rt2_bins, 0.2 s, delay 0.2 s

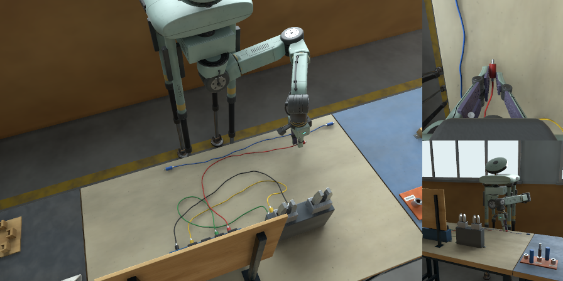R 594 227 51, 4 19 -98, 100 -9 2, 13. Base. Camera 1176 -351 1099, -57 19 -80, 37 93 -4

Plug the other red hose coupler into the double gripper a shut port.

0 139 121 136 135 115 105 255 128 128 128
